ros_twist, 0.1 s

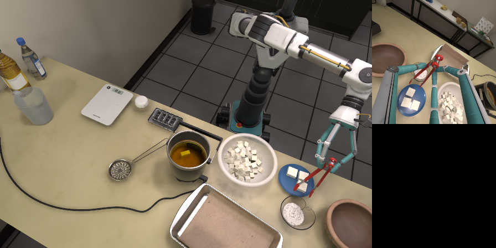R 760 130 263, 76 -22 -61, -27 -96 0, 15, tips 0 -30 199, 5 3 199, -4 4 199. Base. Camera 1233 -253 1040, -57 -9 -82, -20 98 3

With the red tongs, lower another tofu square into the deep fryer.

twist: {linear: {x: -0.001, y: 0.002, z: -0.007}, angular: {x: 0.00, y: 0.00, z: 0.00}}
gripper: {position: 0.000}
thumb: {thumb_x: 0.000, thumb_y: 0.000, thumb_z: 0.000}
index: {index_x: 0.000, index_y: 0.000, index_z: 0.000}
middle: {middle_x: 0.000, middle_y: 0.000, middle_z: 0.000}
cmd_vel: {linear: {x: 0.000, y: 0.000}, angular: {z: 0.00}}
